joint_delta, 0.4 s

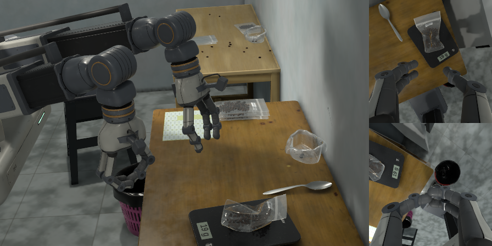R joints 32 109 97 1 -109 114, 468 -427 192, 0 1 -100, -83 -56 -1, 0, tips 0 -6 129, 12 3 130, -12 4 130. L joints -38 104 267 0 -90 102, 622 -277 205, 19 -15 -97, -45 -89 5, 49, tips 0 34 146, 12 -32 146, -12 -33 147. Torso joints 463. Camera 615 -1352 766, -3 90 -44, 100 0 -7

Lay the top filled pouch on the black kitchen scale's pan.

done
